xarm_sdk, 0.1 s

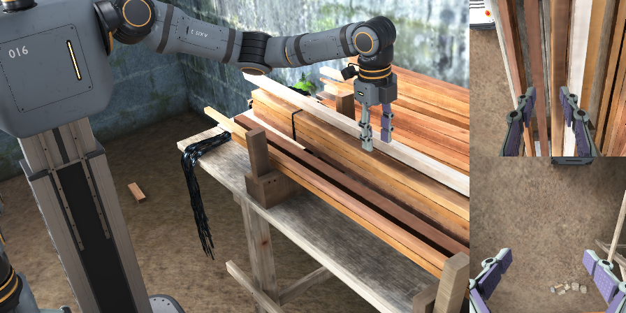R 641 -216 265, 0 0 -100, 0 100 0, 106. L 473 563 245, 0 2 -100, 3 100 2, 40. Camera 1232 -156 836, -78 38 -50, 51 85 -14
right.set_servo_cartesian([640.6, -216.0, 265.1, -179.9, -0.2, -180.0])
right.set_gripper_position(850)
left.set_servo_cartesian([472.7, 563.1, 244.8, 179.1, 0.1, 178.5])
left.set_gripper_position(317)

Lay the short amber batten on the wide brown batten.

right.set_servo_cartesian([640.6, -216.0, 265.2, -179.9, -0.1, -180.0])
left.set_servo_cartesian([463.3, 507.8, 220.5, 180.1, 0.0, 179.0])
